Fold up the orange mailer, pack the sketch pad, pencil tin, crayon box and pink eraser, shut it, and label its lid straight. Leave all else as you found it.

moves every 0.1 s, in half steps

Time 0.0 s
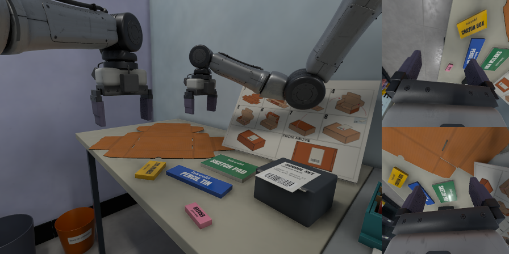C513 R509526421500600500576500565094e583504396 L463522357500600500576500565094e444482278

hold
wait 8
B504500501
B515500506
B531500511
B543500516
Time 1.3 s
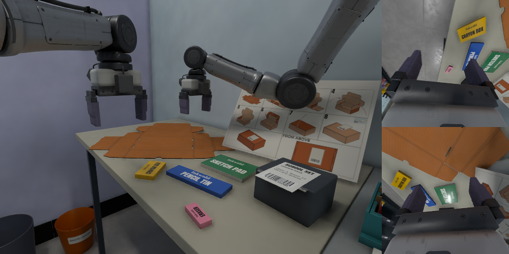C513 R502526425500600500574500567094e578504400 L457522360500600500574500567094e441482280

B546499516
B539498514
B522499508
hold
hold
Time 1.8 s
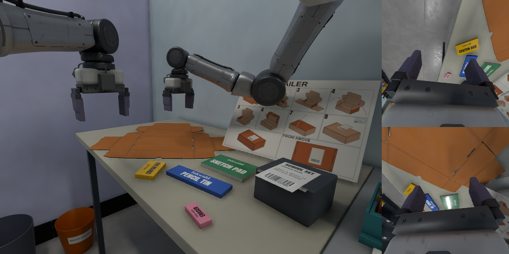C513 R489526434500600500572500569094e564504413 L447522368500600500572500569094e432482288

hold
hold
hold
hold
hold
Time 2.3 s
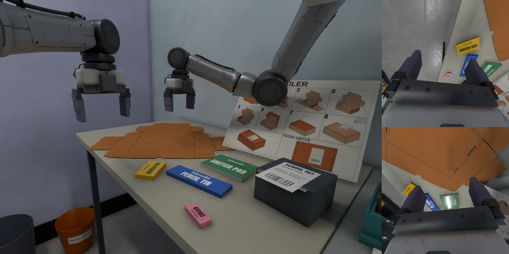C513 R490526434500600500572500569094e565504412 L447522367500600500572500569094e432482287

hold
hold
hold
hold
hold
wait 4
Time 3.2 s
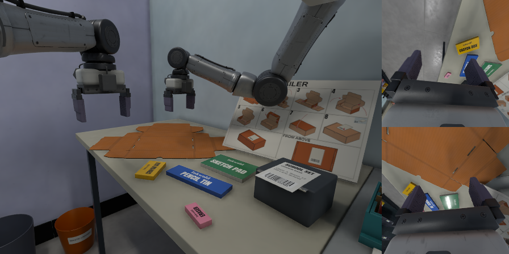C513 R490526434500600500572500569094e565504412 L447522367500600500572500569094e432482287

L524516513500506500500
L548532525500516500483
L566542531500536500500
L564542531500554500500
L559542531500564500500
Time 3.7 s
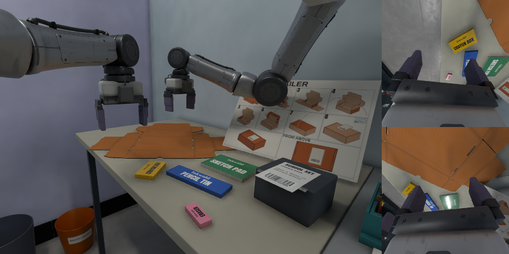C513 R490526434500600500572500569094e565504412 L458530373500600500586500551088e436486294

L557542531500566500500
L557548529500566500500
L549554525500564500500
L533564516500564500500
L516566508502560500500
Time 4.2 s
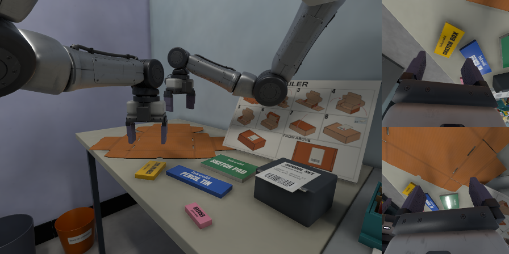C513 R490526434500600500572500569094e565504412 L471543380500600500600500495077e440489305

L504544501502540500500
L500516500
L500502500500502500500
L500500500
hold
hold
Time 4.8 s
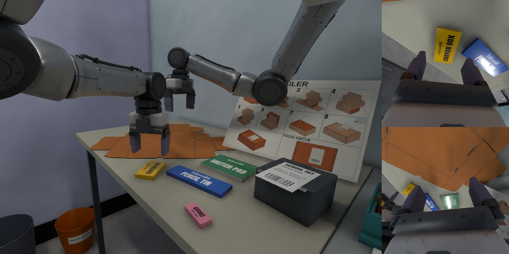C513 R490526434500600500572500569094e565504412 L472549380500600500597500477077e440489306

hold
R502502500
R507508496501498504500e507510478
R516518492503496505500e513522453
R528528487503494505500e518530432
R544534487505496505500e526532413
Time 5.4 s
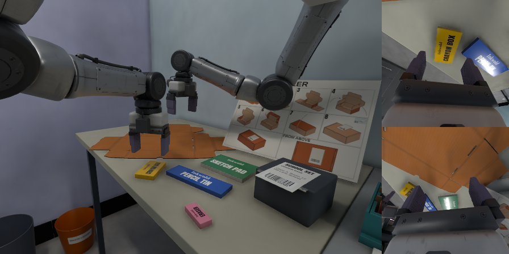C513 R493529432497600502571501571094e567507404 L472549380500600500597500477077e440489306

R562540491507498502500e532532399
R582548492510498498500e536528390
R599550492510500491500e538520387
R609548491509502485500e537510392
R609542489508502482500e531504403
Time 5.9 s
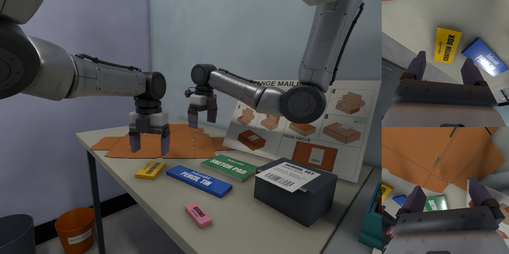C513 R514541430501600508570494571094e576513377 L472549380500600500597500477077e440489306

R596532488506500482500e526500421
R572522490504500484500e517498446
R538510497e509498471
R512504499
hold
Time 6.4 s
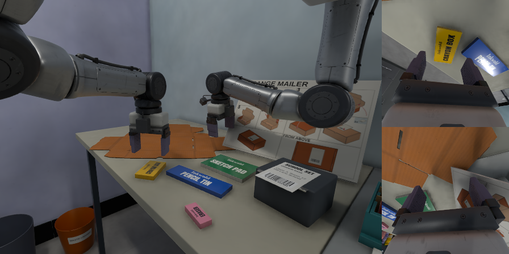C513 R530546428510599511569485571094e580513365 L472549380500600500597500477077e440489306

R500500500
hold
R500500500500500500460 L501506504500500500497
R500500500500500500460 L501522512
R500500500500500500460 L503538520
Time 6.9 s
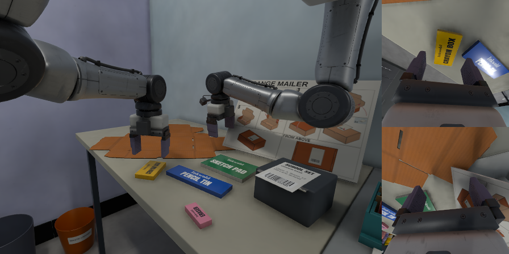C513 R530546428511599511569485571094e581513365 L472552381500600500597500477074e441490307

L504546524500502498500
R500500500500500500460 L503546520
R500500500500500500460 L500544510
R500500500500500500460 L500538502500500500489
R500500500500500500460 L500524500
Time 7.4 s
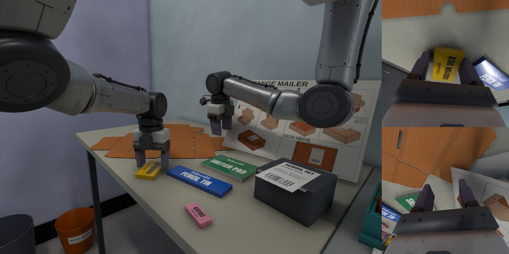C513 R530546428511599511569484571050e581513365 L472563385501600500597499477063e446493311

R500500500500500500460 L500512500500500500486
R498500500500500500460
R500500500500500500463
R500500500
hold
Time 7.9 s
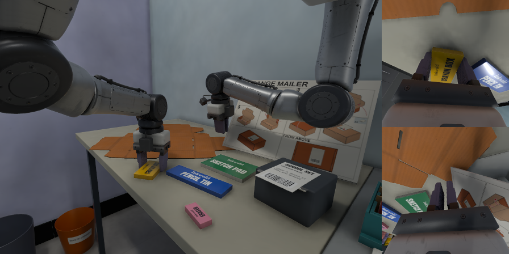C513 R530546428511599511569484571005e581513365 L472563385501600500597499477054e446493311

hold
L500492498e492494500
L500468492e482488494
L503454481500490502500
L508466459500464500500
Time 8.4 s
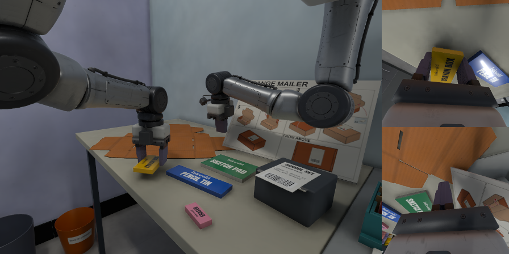C513 R529546429511599511569484571000e581513365 L473557382500600500598500482054e444492309

L514486441500440500500
L516498432500430500500
L514500435500428500500
L513502435500430500500
L512510441498432500500
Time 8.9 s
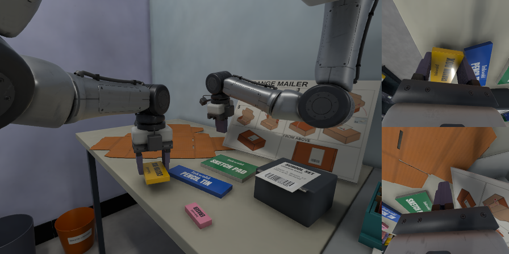C513 R530546428511599511569484571000e580513365 L476556365500600500591500542054e448496291

L512530456500438498500
R502506501 L508540473500452500500e526514471
R505520505501500498500 L501532489500474500500
R506532509503500495500 L500518498500492500513
R508538508
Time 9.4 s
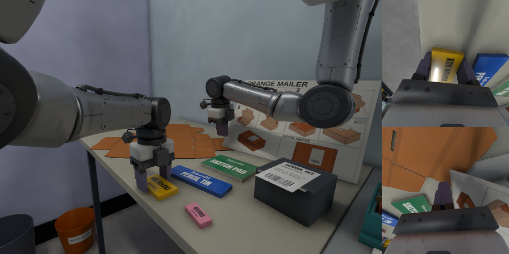C513 R531549429512598512569483571000e581513365 L477563361501600500575499566054e453499284

R508538508503500497500 L500488500
R510538508505500497500 L500454502
R508532508 L501430514500508500500
R503518505501500498500 L508436541500528500500
L515456568500546500500
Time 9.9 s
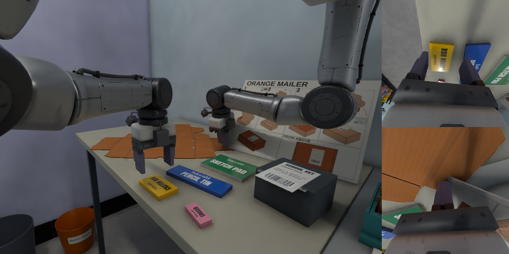C513 R532558431515598515568479570000e583514366 L478551366501600500583499556067e450498287

L519478586500558500500
R500500500 L518492588500562500500
L520500588500564500500
L520498588500566500500
L520498590500566500500
